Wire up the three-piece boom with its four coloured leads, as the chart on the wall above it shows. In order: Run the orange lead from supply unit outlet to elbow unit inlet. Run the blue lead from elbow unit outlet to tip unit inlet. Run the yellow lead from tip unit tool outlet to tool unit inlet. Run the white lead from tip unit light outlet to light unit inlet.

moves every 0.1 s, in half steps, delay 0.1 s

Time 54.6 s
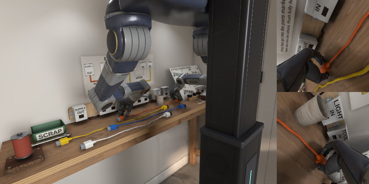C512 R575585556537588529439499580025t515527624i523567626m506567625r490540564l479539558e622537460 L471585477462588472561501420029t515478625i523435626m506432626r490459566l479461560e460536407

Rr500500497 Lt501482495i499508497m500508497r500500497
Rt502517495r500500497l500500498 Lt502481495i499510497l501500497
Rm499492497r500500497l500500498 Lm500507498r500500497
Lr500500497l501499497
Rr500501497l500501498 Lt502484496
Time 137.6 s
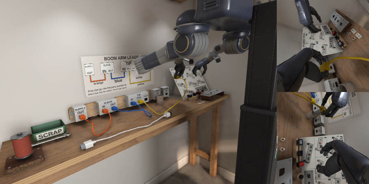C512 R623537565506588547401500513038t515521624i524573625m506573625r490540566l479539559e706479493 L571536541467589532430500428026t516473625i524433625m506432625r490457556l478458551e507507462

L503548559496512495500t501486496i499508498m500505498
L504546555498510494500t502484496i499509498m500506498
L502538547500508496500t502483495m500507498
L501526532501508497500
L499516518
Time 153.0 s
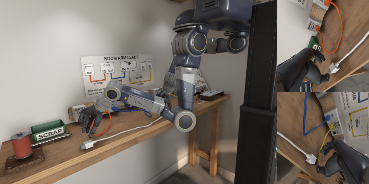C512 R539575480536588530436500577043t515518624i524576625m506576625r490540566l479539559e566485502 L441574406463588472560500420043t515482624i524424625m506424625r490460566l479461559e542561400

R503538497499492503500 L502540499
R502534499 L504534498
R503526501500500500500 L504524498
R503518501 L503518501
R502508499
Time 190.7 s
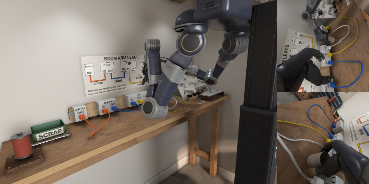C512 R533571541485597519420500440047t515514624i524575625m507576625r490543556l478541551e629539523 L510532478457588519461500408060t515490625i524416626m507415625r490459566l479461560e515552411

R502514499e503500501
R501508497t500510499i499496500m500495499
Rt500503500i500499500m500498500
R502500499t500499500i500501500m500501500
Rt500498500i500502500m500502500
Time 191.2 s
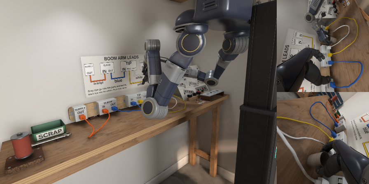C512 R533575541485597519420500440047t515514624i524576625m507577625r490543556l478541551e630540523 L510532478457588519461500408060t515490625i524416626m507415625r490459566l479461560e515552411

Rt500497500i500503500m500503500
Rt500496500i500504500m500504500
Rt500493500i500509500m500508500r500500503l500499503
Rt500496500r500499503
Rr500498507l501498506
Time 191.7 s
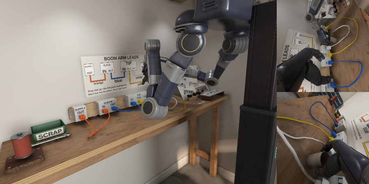C512 R533575541485597519420500440061t515507625i524583625m507584626r490542557l478541552e630540523 L510532478457588519461500408060t515490625i524416626m507415625r490459566l479461560e515552411

Rr500499503l500499503
Rr500500502l501498503
Rr500500502l501499503
hold
hold
R501490497r500500502
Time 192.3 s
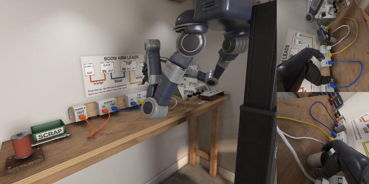C512 R533575541485597519420500440065t515506624i524586625m507587626r490541563l479538558e630540523 L510532478457588519461500408060t515490625i524416626m507415625r490459566l479461560e515552411

R501480497r500500502l500501501
R502464499
R502452499
R504446498r500499501
R509446496503502501500t500496500i500505500m500505500
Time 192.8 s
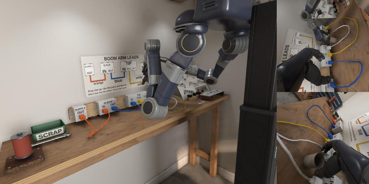C512 R533565541485597519420500440065t515506624i524586625m507587626r490541566l479539559e629537525 L510532478457588519461500408060t515490625i524416626m507415625r490459566l479461560e515552411

R527446491505506502500
R546448485505510502500t500496500
R563450480508512503500e551510492
R576450479510516504500
R581450477511518506500
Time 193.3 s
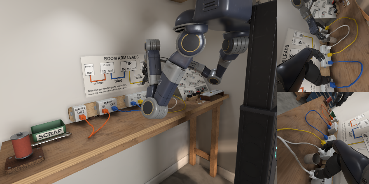C512 R545552538484595527415501447074t515502625i524591625m507591625r490540566l479539559e637538525 L510532478457588519461500408060t515490625i524416626m507415625r490459566l479461560e515552411

R580452475511518506500
R579452475510518504500
R579452475510518504500
R578454478510518504500
R571460479508516503500
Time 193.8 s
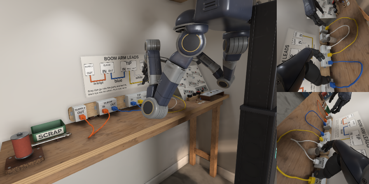C512 R569537531484590541407500464074t515502625i524591625m507592625r490540566l479539559e653544515 L510532478457588519461500408060t515490625i524416626m507415625r490459566l479461560e515552411

R554470484505512502500
R535480490504508500500
R517490495
hold
R499498498
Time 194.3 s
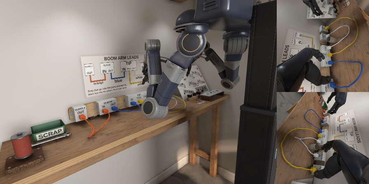C512 R577532529486588545404500471074t515502625i524591625m507592625r490540566l479539559e656544512 L510532478457588519461500408060t515490625i524416626m507415625r490459566l479461560e515552411

hold
hold
hold
hold
hold
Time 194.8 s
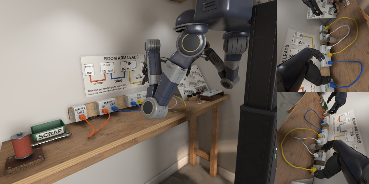C512 R577532529486588545404500471074t515502625i524591625m507592625r490540566l479539559e656544513 L510532478457588519461500408060t515490625i524416626m507415625r490459566l479461560e515552411

hold
hold
hold
hold
hold
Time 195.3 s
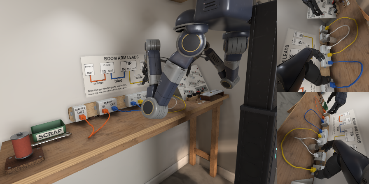C512 R577532529486588545404500471074t515502625i524591625m507592625r490540566l479539559e656544513 L510532478457588519461500408060t515490625i524416626m507415625r490459566l479461560e515552411

done
